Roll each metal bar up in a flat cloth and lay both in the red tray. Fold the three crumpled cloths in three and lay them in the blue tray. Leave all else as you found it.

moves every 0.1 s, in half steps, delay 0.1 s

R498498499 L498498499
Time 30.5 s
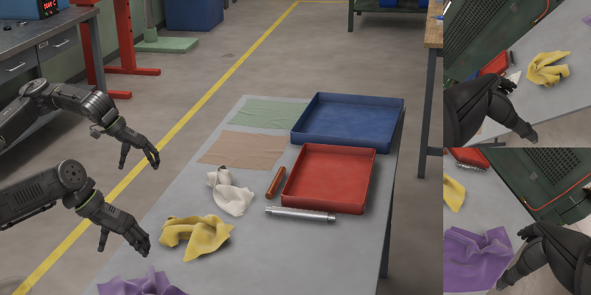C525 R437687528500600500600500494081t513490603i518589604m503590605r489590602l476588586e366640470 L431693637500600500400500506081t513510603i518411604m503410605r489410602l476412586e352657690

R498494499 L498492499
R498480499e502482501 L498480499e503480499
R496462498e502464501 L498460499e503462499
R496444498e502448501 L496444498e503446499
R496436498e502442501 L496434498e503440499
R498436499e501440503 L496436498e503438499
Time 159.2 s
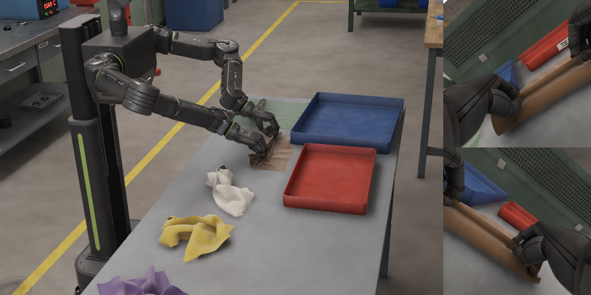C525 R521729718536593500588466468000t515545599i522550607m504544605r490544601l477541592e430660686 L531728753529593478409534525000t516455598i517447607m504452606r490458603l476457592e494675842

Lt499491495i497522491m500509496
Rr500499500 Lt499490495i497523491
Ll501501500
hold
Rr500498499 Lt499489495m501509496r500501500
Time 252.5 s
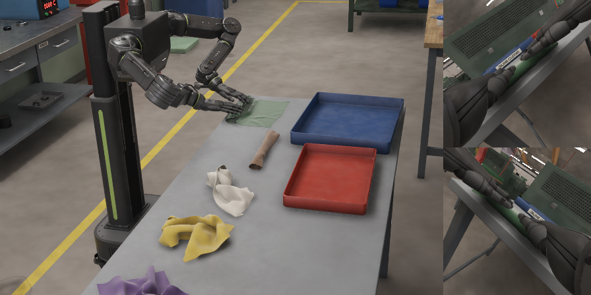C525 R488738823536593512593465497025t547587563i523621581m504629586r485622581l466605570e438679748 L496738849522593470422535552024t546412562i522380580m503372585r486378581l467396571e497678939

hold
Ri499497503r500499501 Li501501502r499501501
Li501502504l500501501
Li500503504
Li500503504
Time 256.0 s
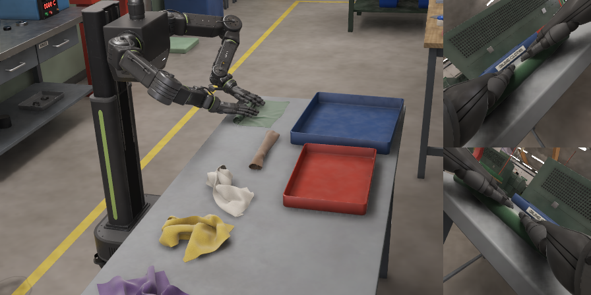C525 R503740819535593513594465497023t547588560i522619584m503629586r485621582l467603572e441676749 L512740844522593469423536552023t547412560i523381583m503372585r485378582l466397571e498674936

Ri500502497 Ll500499500
Rt499498503 L500504500t499502504
Rt499498504 Lt499502504
Rt498498504i500501499 Ll500499499
Rt498498504i500502498 Lt498502504
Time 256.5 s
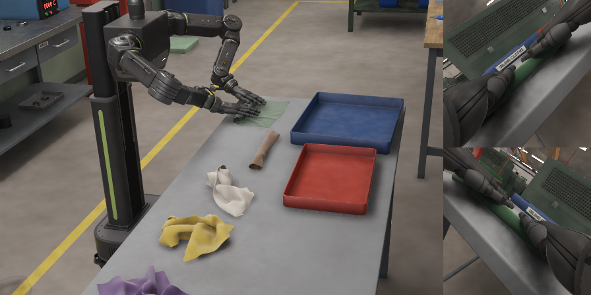C525 R504740818535593513593465497024t547588561i522620583m503629586r485622582l467603572e441676749 L512740844522592469423536552024t547412562i523380582m503372585r485378582l466396571e498674936

Rt498498504i500501498
Rt497499504i500502498
Rt500498504i500501499
Ri500499500 Lt498501504
Rt498498504i500499501
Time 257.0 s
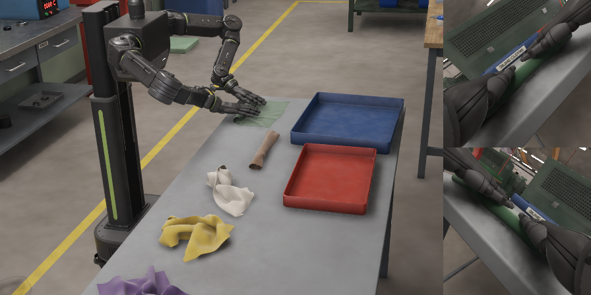C525 R504740818536593513593465497025t547587562i522622580m503629586r485622582l467603572e441676749 L512739844522592469423536552025t547413562i523380582m503372585r485378582l466396570e498674936

hold
Lt499502504
Rt497499504
Lt500503504
hold
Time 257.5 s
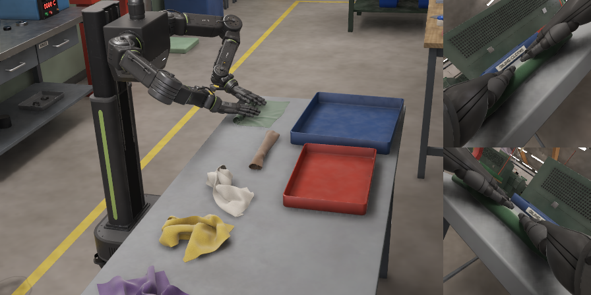C525 R504740818536593513593464497025t547587562i522621581m503629586r485622582l467603572e441676749 L512739844522592469423536552024t546412562i523380582m503372585r485378582l466396570e499674936

Rt497498504
Rt498498504
hold
Rt498498504 Lt501502504
hold
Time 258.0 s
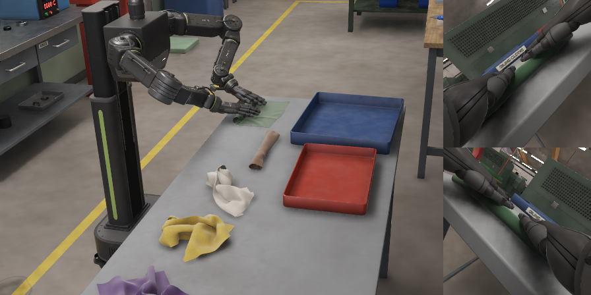C525 R504740818536593513593464497025t547587563i522621581m503629586r485622582l467603572e441676749 L512739844522592469422536552025t546413563i523380582m503372585r485378582l466396570e499674936

Lt500502504
Rt497499504 Lt500502503
hold
Lt501502503
Rt498498504 Lt500503504
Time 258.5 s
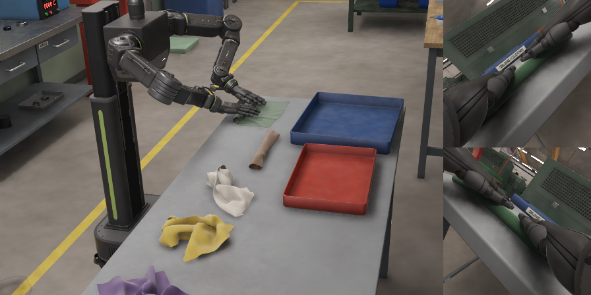C525 R504739818536592513593464497025t547587563i522621581m503629586r485622582l467603572e441676749 L512739844522592469422536552024t546412562i523380582m503372585r485378582l466396570e499674936

Rt499498504
Rt499498504 Lt500503504
Rt498498504
R503506499t498498504 L500506500t500502504
R508506497t499498504 L505506498
R511506494t498498504 L510506498
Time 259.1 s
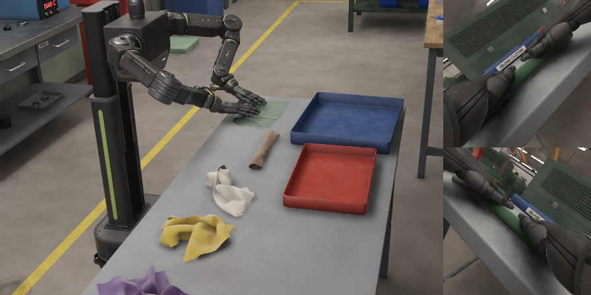C525 R504739818536592513593464497025t546587563i522621581m503629586r485622582l467603572e441676749 L513739844522592469422536552025t546413562i523380582m503372585r485378582l466396570e499674936

R516506494t499498504 L514506497t501503504
R518506493 L517506496
R518506493 L519508495t501503503
R516506494t499498503 L518508495t500502502
R516506494t500498502 L518508495
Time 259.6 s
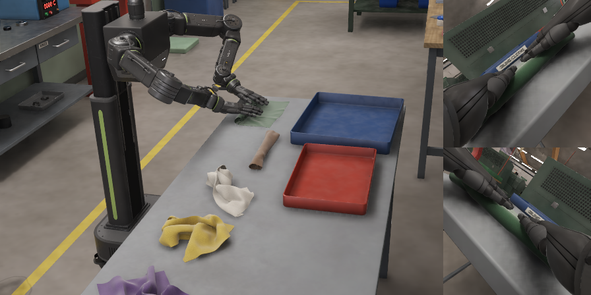C525 R507739817536592513593464497025t547587564i522621581m503629586r485622582l467603572e441675750 L515739843522592469423536552026t548414564i523380582m503372585r485378582l466396570e499674936

R518508493t499498502 L518506495t499501502
R518508493t499499502 L518506495
R518508495t501499502 L518506495t498500502
R518506495t502499501 L517506496t502502502
R516506494497500501500t498500502 L517506496t501501502
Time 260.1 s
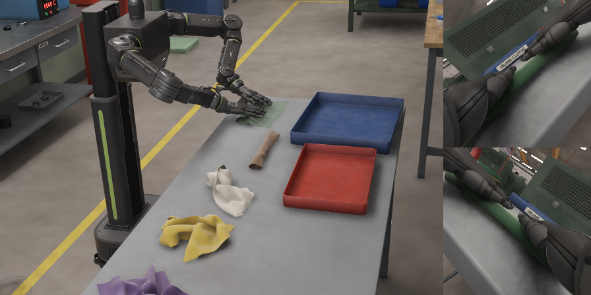C525 R510739816536593513593464497026t547586563i522621581m503629586r485622582l467603572e442675750 L519739842521592469422536552026t547414563i523380582m503372585r485378582l466396570e499673935

R518506495 L518506495t499501502
R516506494t496500503e512494507 L518506495e505492489
R516506494t497499502 L516506494t496500502
R516506494t498499502 L515506496t498500501
R516506494t499499502 L515506496
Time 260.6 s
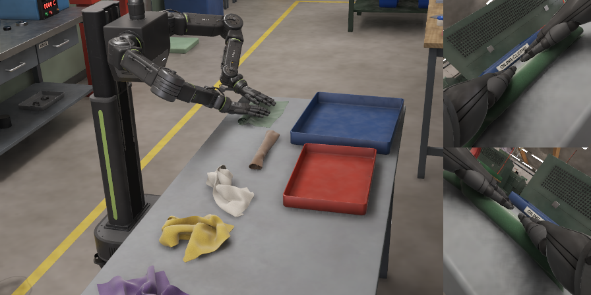C525 R514739815535593513594465498025t546587563i522621581m503629586r485622582l467603572e443674751 L522739841521593469422535552025t547414563i523380582m503372585r485378582l466396570e500672934

R516506494t499499502 L515506496
R516504494t499500501 L517506496
R518506495t500500501 L518506495
R518506495 L518506495t499500500
R516506494t502500499 L516506494t499499500
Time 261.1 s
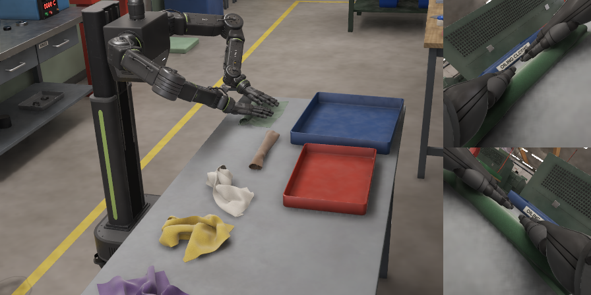C525 R517740814535593513594465498025t544587564i522621581m503629586r485622582l467603572e444673752 L525740840521593469422535552025t546413564i523380582m503372585r485378582l466396570e500672932

R517506492t501500499 L518508495
R514508493t501500499 L515508496t499499499
R508506497 L510506498t500500499
Lt501500499
hold
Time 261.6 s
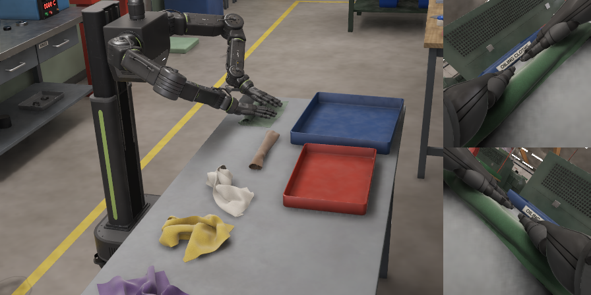C525 R520740813535593513594465498025t547587563i522621581m503629586r485622582l467603572e445673752 L528740839521593469422535552024t544412563i523380582m503372585r485378582l466396570e501672931

Rt500500499 Lt502500499
Lt500500499
R500504500t499501499 L500504500
R500498500 L497498501t499500500
R497490501t499501500 L496490500t502501500
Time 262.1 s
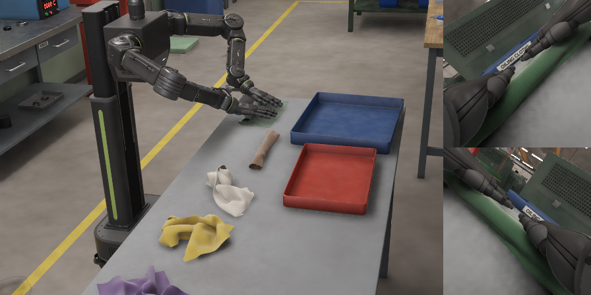C525 R520740813535593513594465498025t546587562i522621581m503629586r485622582l467603572e445673752 L529740839521593469422535552024t546412561i523380582m503372585r485378582l466396570e501672931

R495484502t500500501 L493486501t499500501
R488480502 L490482502t498500501
R480482506e498484495 L480482506t499499501
R470486509t501500500 L469486511t501500500e499492508
R456488516 L456488516e497492512
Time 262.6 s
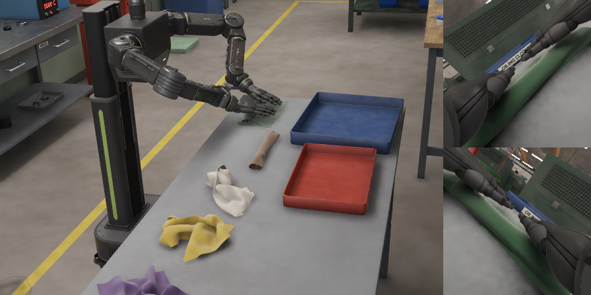C525 R519737813535593512594465498025t546587563i522621581m503629586r485622582l467603572e445672751 L527737839522593469422535552024t545412562i523380582m503372585r485378582l466396570e500671932

R445490517 L446490518
R437492521 L439490519
R437494521t499501500 L435494520
R444496519 L444496519
R457498514 L454498515
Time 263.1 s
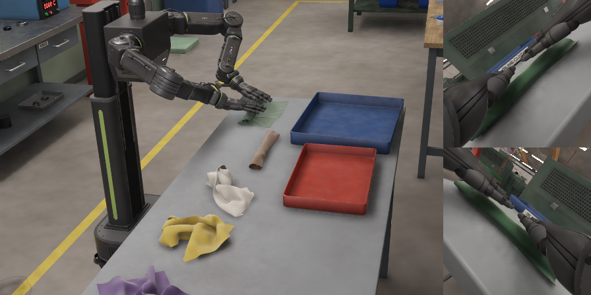C525 R509735817535593512594465498025t548587562i522621581m503629586r485622582l467603572e442672749 L517735842522593469422536552024t546412562i523380582m503372585r485378582l466396570e499670936

R470504509 L470504509e499504502
R482510505 L482510505
R490516502e503506503 L490516502
R495518502 L495518502
R499514502 L498516499
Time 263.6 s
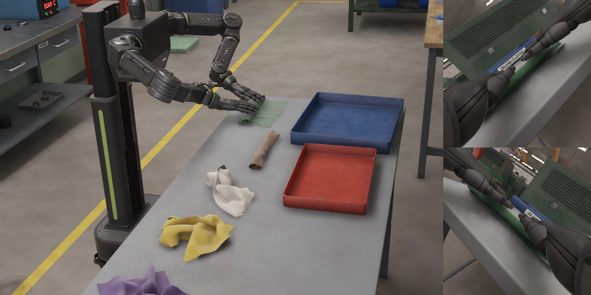C525 R503737819535593512594465498025t546588562i522621581m503629586r485622582l467603572e440674749 L511737844522593470422535552024t546412562i523380582m503372585r485378582l466396570e499672937

R504510500 L503512499
R510508498 L510508498
R516508494i500499501l500498502 L516508494r501502501
R521508492 L523506492r501503502
R528506490i500498502l499499500 L528506490r501502501
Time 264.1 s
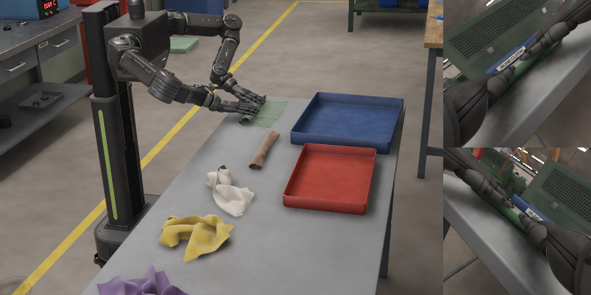C525 R504739818536593512593464498025t546588562i522622580m503629586r485622581l467604571e441675749 L512739844522593469423536552025t546412562i523378580m503372585r485377581l466395570e499673936

R531506489l499500499 L533506490i499503502l500501501
R535502489 L535504489r500500501
R535500489l500501500e512490507 L536502487e509490484
R538502488i500501500 L538502488i500499500r499500500l500501501
R539502486 L539502486t500501502i501499499r499499499
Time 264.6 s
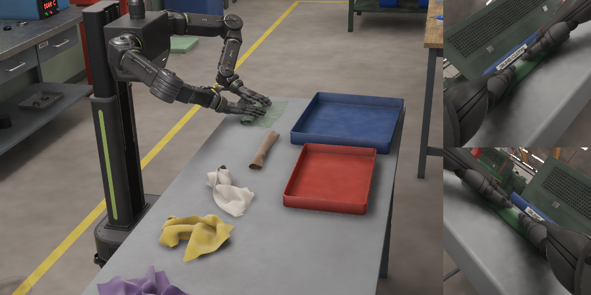C525 R510739816535593512594465498024t547588562i522620582m503629586r485622582l466604571e442674750 L518740842522593469422535552023t547412561i522381582m503372585r486379582l466396571e499673935

R539502486t499499502 L538504488t499501502i500499500
R536502487i500500499 L535502489t499501503
R533502488i500499500 L534504491
R531502489t499499503 L533502490t499501503
R530504491 L531504489
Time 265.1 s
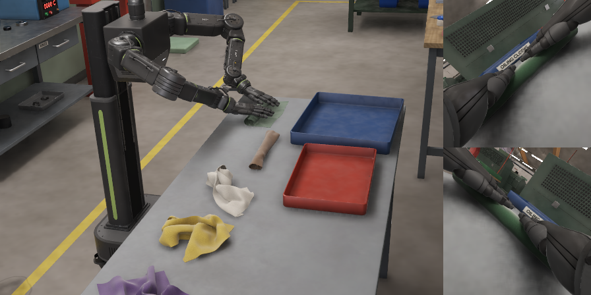C525 R518739814535593513594465498024t547588561i522620582m503629586r485622582l466604571e445673752 L526739840522593469423536552025t548413561i522379581m503372585r485378581l466397572e500672932

R530504491i500501500e513494510 L528504490t497501503
R528504490e513494510 L527504492t497501503
R526506490e513494510 L527504492t497501503
R526504490t498500502 L526504491
R524504491 L525504493
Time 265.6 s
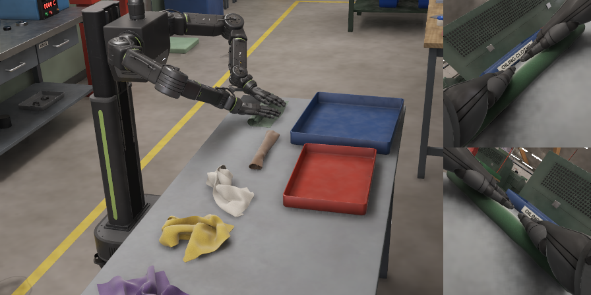C525 R524740812535593513594465498025t547587563i522621581m503629586r485622582l466603572e447672753 L532739838522593469422535552025t546413563i522379582m503372585r485378581l466397572e501671930

R524504491 L523504492e505494485
R524504491t497500501 L525504493t500500501
R523504492t499500500 L523504492
R523504492 L523504492
R522504494 L523506492t499499499
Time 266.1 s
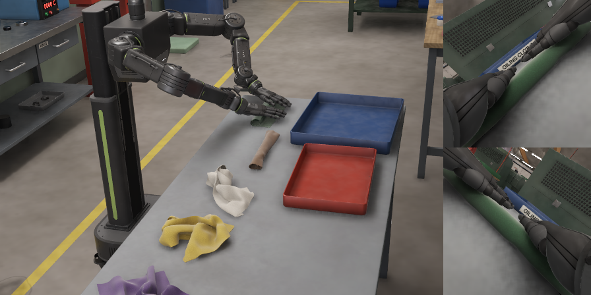C525 R529740810535593512594465498025t545587564i522621581m503629586r485622582l466603572e449671755 L537739836521593469422535552026t546414564i522379582m503372585r485378581l466397572e502670927

R523504492t501500499 L525506493t501500499
R522504494 L523506492t501500499
R520504494 L520504494t501500499
R519504495t501501499 L518504493t500499499
R515504496 L513504495
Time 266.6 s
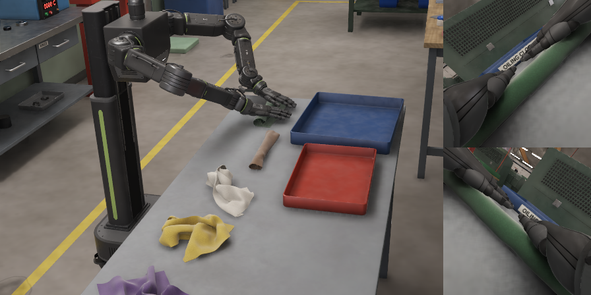C525 R534740809535593513594465498025t546587563i522621581m503629586r485622582l466603572e450671756 L542740834521593469422535552025t547413563i522379582m503372585r485378581l466397572e502670925

hold
hold
hold
hold
Lt501500500
Rt499500501
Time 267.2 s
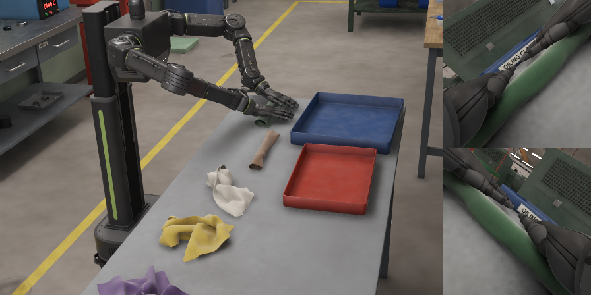C525 R536740808535593512594465498025t547588562i522621581m503629586r485622582l466603572e451671757 L544740834521593470422535552025t547413562i522379582m503372585r485378581l466397572e503670924

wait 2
Rt501499500 Lt499500501
Lt498500501
Rt500500501
Lt500501500
Rt499500500 Lt499500500
Lt501500500
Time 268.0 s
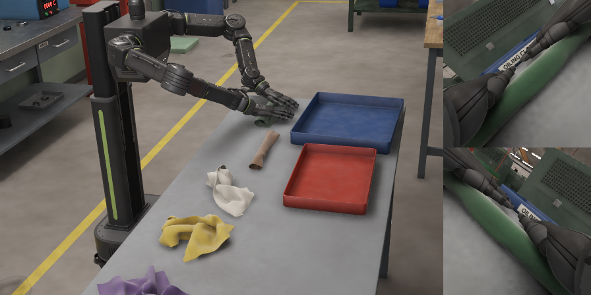C525 R536740808535593512594465498025t547587563i522621581m503629586r485622582l466603572e451671757 L544740834521593470422535552025t546413563i522379582m503372585r485378581l466397572e503670924

Rt500501500
hold
hold
hold
R493496501 L495496502t499499500
R488488503 L491490505
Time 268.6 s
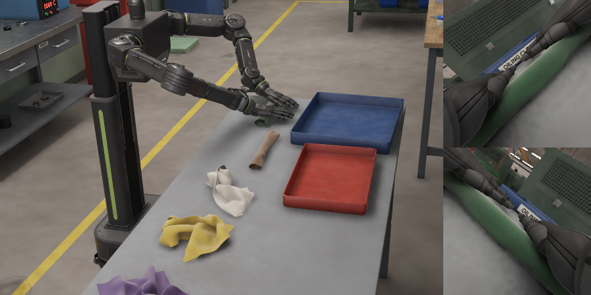C525 R536740808535593512594465498025t546587563i522621581m503629586r485622582l466603572e451671757 L544740834521593470422535552025t547413563i522379582m503372585r485378581l466397572e503670924

R482484505 L484484506t500500499
R480480506e498482495 L480482506t498499500
R471482511e496486494 L470482509t500501500
R462486512 L462486512t500500501
R452490516 L452488516e497492516
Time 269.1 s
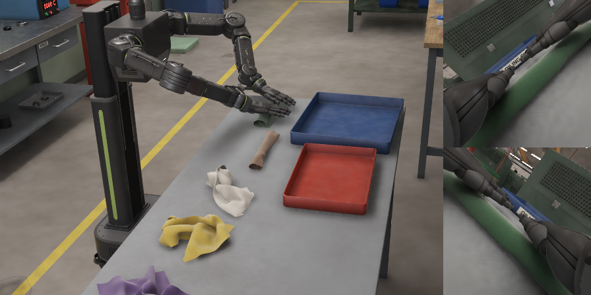C525 R533737809535593512594465498025t546587563i522621581m503629586r485622582l466603572e450669756 L541737835522593470422535552024t546412562i522379582m503372585r485378581l466397572e502669926

R443490517 L442490518t501500500e497492518
R439492519 L439492519
R439492519 L439492519
R446496518 L447496516
R457496514 L459498515
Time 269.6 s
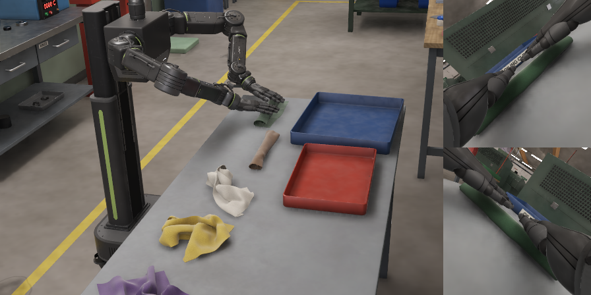C525 R521735813535593512594465498025t546587563i522621581m503629586r485622582l466603572e446669752 L529735839522593469422536552025t547413563i522379582m503372585r485378581l466397572e501668931

R472504510e498502499 L472504510
R484510506 L482510505
R492516503 L490516502
R495518502 L495518502
R498514499 L500514500
